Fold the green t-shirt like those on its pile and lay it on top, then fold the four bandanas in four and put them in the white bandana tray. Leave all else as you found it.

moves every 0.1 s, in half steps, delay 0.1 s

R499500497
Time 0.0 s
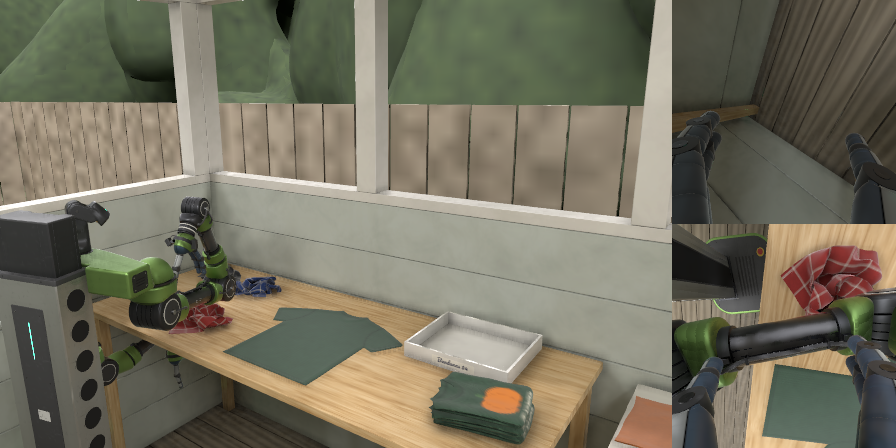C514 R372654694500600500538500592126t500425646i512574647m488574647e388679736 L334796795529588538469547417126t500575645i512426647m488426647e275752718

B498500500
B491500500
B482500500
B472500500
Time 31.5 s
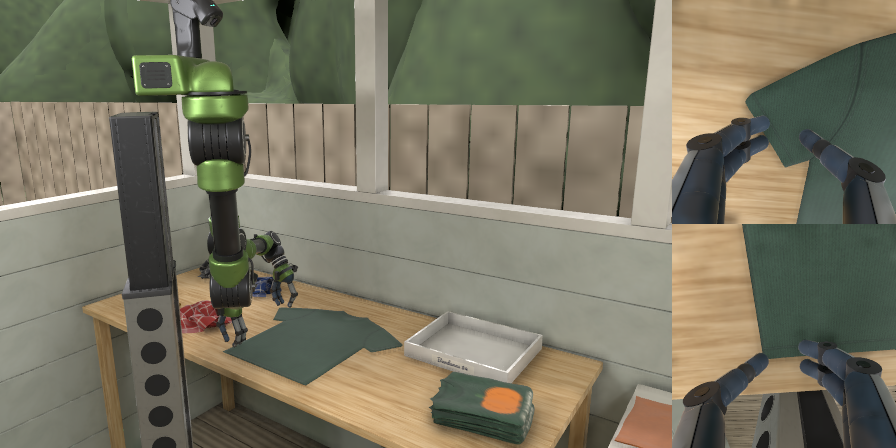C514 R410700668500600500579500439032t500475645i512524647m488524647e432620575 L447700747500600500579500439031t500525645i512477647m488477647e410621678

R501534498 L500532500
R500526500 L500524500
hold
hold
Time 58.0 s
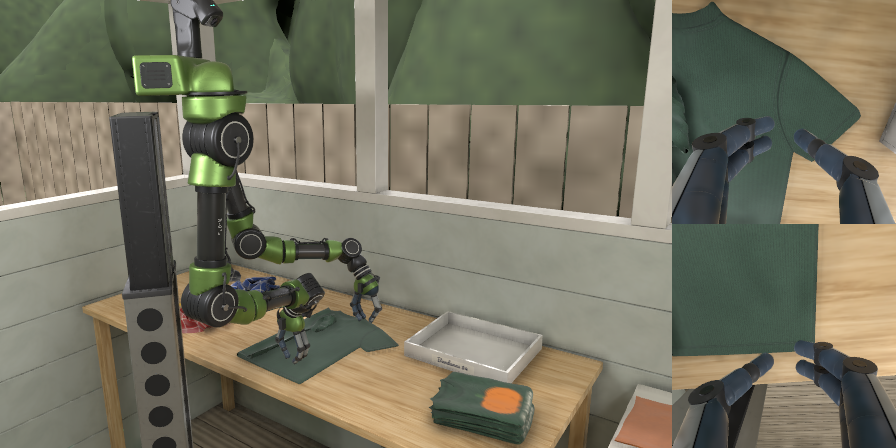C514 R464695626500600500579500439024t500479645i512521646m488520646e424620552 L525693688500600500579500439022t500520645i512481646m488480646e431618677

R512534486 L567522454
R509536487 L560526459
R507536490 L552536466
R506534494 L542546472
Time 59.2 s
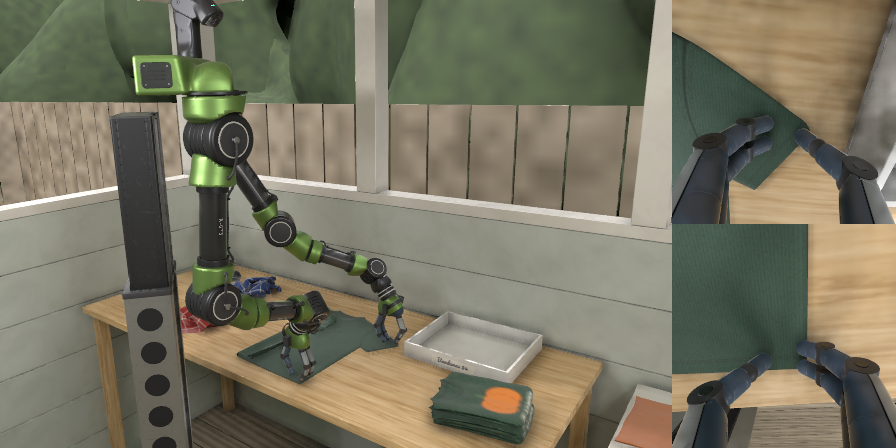C514 R467706623500600500579500439026t500478645i512521646m488521646e425620555 L542706677500600500579500439023t500520646i512480647m488481646e453609677

hold
R497502501 L500504500
R497504501 L498506499
R497506501 L498508499
R498508499 L498508499
R498508499 L500508500
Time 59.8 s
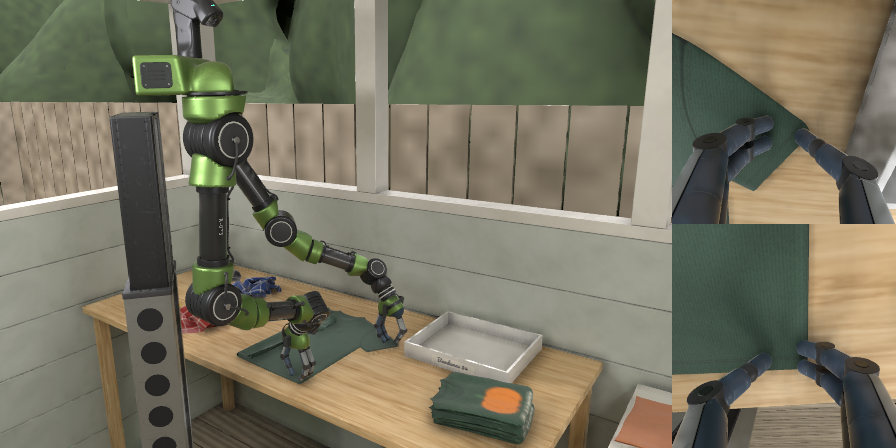C514 R467707623500600500579500439026t500478645i512521646m488521646e425620555 L542707677500600500579500439023t500520646i512480647m488481646e453609677

R498508499 L497508501
R500508500 L497510501
R500508500 Lt500501500i500500499
Rt500499500
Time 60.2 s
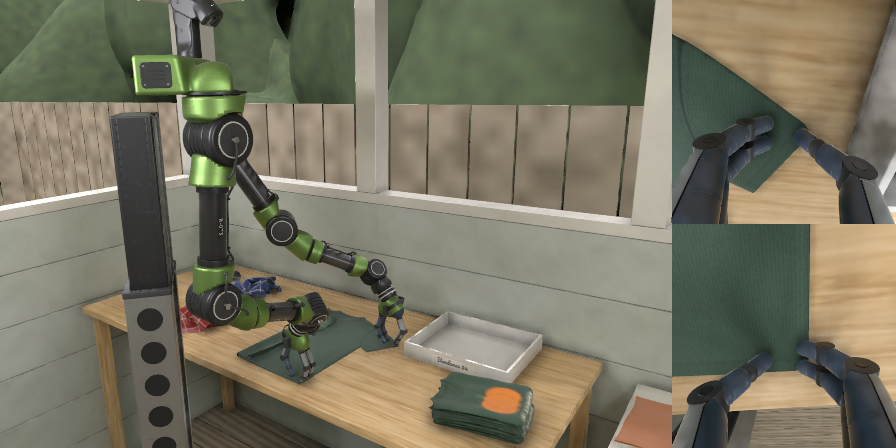C514 R466707623500600500579500439026t500478645i512521646m488521646e425620555 L542707677500600500579500439022t500520646i512481647m488481646e454609677

hold
Rm500500501 Lt500501500
Ri500500501
Lm500500501
Rt500499501
Lt500497499i500502500m500502500
Ri500499500m500499500 Lt500494498i500504499m500504499
Rt500504500i500495500m500495500 Lt500487496i500509498m500509497
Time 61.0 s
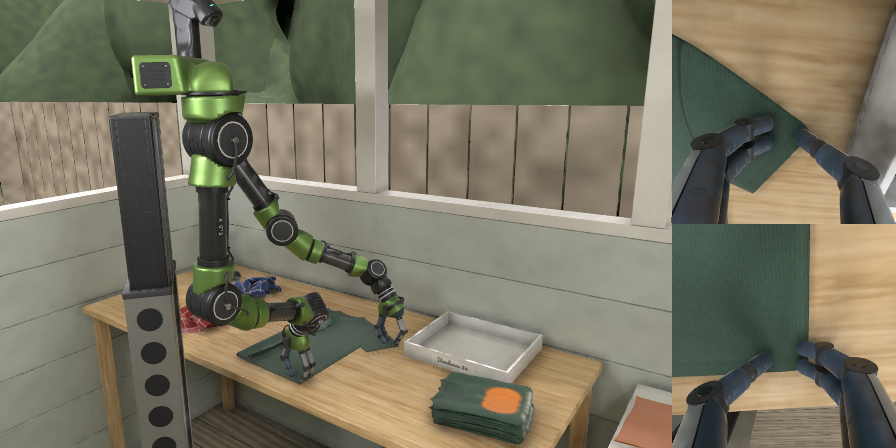C514 R467708623500600500579500439025t500478645i512521647m488521647e425620555 L542707677500600500579500439022t500520645i512481646m488481646e454608677

Rt500505500 L498506499t500482492i500514495m500515495
R498506499i500495500m500495500 L498504499t500483492i500514495m500515495
R498504499t500505500i500495500m500495500 Lt500487494i500512496m500512496
Rt500504500i500495500m500495500 L500502500t500491497
